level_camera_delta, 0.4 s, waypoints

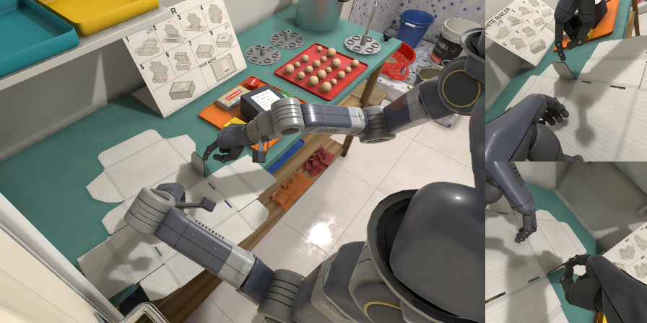R -26 651 553, -10 99 7, -94 -12 31, 0, tips 33 78 95, 29 108 122, 5 40 64, -10 37 59, -22 37 54. L -145 691 410, 3 100 1, 9 1 -100, 64, tips 15 -7 124, 21 -86 125, 4 -86 125, -12 -87 122, -28 -89 109. Base. Camera 1544, 1 76 65, 100 -2 0

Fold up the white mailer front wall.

R570484459512484502500t500500500i500501500m500500500r500500500l500500501 L480509518501520495501t500500500i500500500m500500500r500500500l500500500 B500500500
